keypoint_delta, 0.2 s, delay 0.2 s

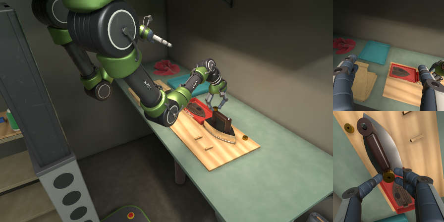R 231 604 942, -1 100 0, -99 -1 -16, 24, tips 0 -21 145, 12 20 146, -12 20 147. L -44 312 1140, 65 58 50, 61 -1 -79, 126, tips 0 75 145, 12 -74 147, -12 -74 147. Base. Camera 1646, -2 55 84, 100 4 0

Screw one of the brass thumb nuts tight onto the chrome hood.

R501500501477499509527500494t500507498i500493498m500491497 L500500500 B500500500
